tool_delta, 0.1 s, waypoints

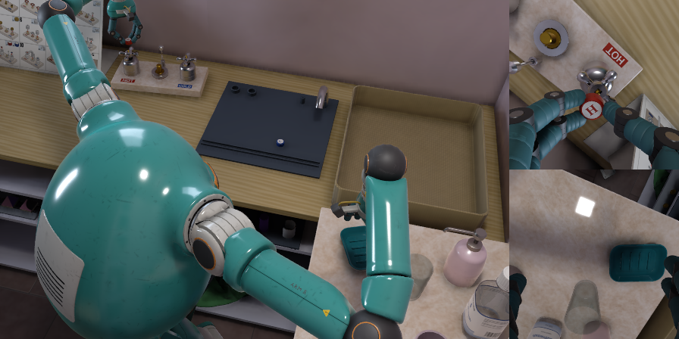R 238 934 671, -1 100 0, -18 0 98, 126, tips 0 -75 146, 12 74 147, -12 74 147. L -403 1024 1546, 1 100 0, -86 1 -51, 14, tips 0 16 145, 12 -16 146, -12 -15 146. Base. Camera 1187, 1 73 68, 100 -1 0

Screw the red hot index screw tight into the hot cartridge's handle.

R500500500t500500500i500500500m500500500 L498503513500500499486t500487495i500509497m500510496 B500500500
